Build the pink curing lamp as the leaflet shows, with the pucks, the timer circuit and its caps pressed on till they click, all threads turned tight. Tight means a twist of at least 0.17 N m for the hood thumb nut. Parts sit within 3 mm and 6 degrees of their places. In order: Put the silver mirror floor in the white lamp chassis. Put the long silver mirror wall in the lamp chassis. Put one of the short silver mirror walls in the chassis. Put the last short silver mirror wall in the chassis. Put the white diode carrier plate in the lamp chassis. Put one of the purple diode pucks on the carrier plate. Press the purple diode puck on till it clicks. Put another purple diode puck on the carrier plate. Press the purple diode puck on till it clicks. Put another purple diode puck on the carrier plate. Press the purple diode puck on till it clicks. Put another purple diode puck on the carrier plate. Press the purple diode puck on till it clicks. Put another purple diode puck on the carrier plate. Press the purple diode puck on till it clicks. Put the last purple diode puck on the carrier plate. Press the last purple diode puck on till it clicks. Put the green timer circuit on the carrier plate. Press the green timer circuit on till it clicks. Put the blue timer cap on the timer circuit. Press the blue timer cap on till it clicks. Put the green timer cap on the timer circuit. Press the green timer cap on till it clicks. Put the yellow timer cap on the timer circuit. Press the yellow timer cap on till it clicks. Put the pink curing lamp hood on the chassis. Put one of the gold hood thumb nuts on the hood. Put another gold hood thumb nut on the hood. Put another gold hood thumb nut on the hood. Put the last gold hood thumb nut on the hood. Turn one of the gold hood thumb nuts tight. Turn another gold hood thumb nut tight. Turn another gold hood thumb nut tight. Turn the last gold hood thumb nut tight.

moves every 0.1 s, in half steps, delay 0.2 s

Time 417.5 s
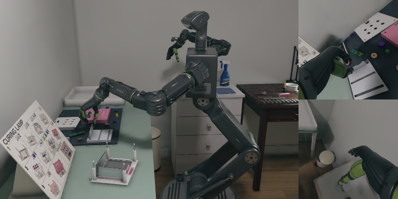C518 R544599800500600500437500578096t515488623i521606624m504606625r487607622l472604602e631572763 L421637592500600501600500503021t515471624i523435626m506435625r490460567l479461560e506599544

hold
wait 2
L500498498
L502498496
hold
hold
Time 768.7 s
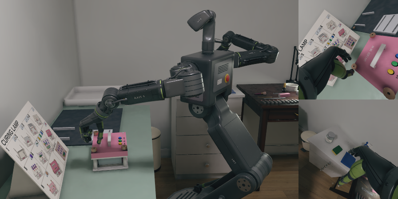C518 R623599757500600500484500599096t515488623i521606624m504606625r487607622l472604602e680571683 L440627514499600500592501460033t515477625i524429626m506429625r490460566l478461559e536565497

B499501474
B498501458
B498501445
B498501437
B497502434
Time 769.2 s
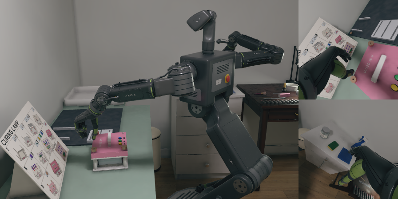C518 R640599750500600500495500600096t515488623i521606624m504606625r487607622l472604602e688571669 L430627530499600500586501449033t515477625i524429626m506429625r490460566l478461559e523565502

B497502438
B498502445
B499501457
B499500472
B499500488
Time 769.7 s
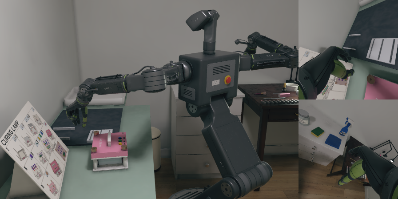C518 R669599731500600500517500598096t515488623i521606624m504606625r487607622l472604602e698571642 L416627563499600500573501432033t515477625i524429626m506429625r490460566l478461559e500565516

hold
hold
hold
hold
L488498505500490500500t500502500i500499500m500499500
